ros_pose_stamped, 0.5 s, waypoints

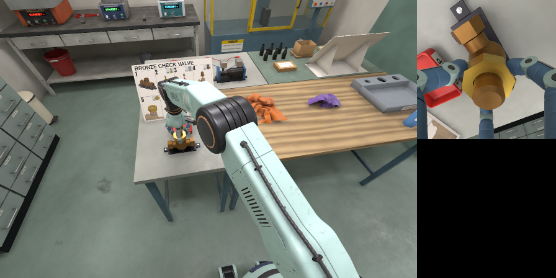R 600 277 901, -1 -1 -100, -54 84 0, 51, tips 0 -32 146, 29 17 146, -29 17 146. Camera 48 202 1534, 63 -7 -77, -11 -99 0
pose: {position: {x: 0.6001, y: 0.2771, z: 0.9007}, orientation: {x: 0.280, y: -0.960, z: 0.002, w: 0.006}}
gripper: {position: 0.0505}
thumb: {thumb_x: 0.0000, thumb_y: -0.0324, thumb_z: 0.1456}
index: {index_x: 0.0294, index_y: 0.0168, index_z: 0.1458}
middle: {middle_x: -0.0292, middle_y: 0.0166, middle_z: 0.1458}

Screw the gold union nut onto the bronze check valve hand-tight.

pose: {position: {x: 0.5999, y: 0.2779, z: 0.9016}, orientation: {x: -0.236, y: -0.972, z: 0.005, w: 0.003}}
gripper: {position: 0.0357}
thumb: {thumb_x: 0.0000, thumb_y: -0.0017, thumb_z: 0.1303}
index: {index_x: -0.0077, index_y: -0.0050, index_z: 0.1228}
middle: {middle_x: 0.0085, middle_y: -0.0051, middle_z: 0.1231}
